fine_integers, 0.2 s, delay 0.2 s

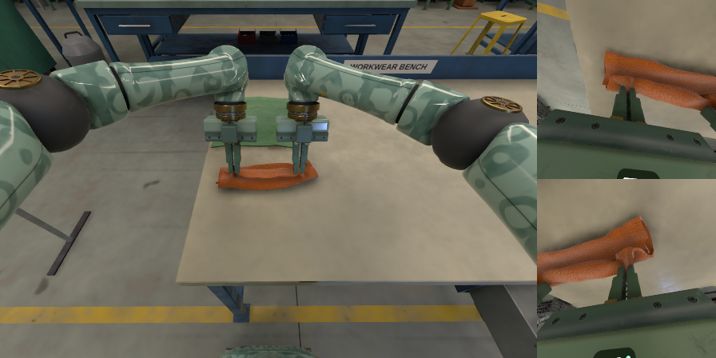R 534 -75 870, -40 -1 -92, 1 -100 0, 4. L 535 83 870, -40 2 -92, 0 -100 -2, 4. Base. Head 0 52. Camera 186 0 1265, 62 0 -78, 0 -100 0
53426,-7453,87012,30719,217,-6361,402,53472,8309,86984,-30555,-126,6326,356,0,0,0,-11,8993

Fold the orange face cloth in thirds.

52800,-7452,86744,30689,217,-6507,0,53082,8312,86716,-30539,-119,6457,0,-1,-1,0,-11,8988
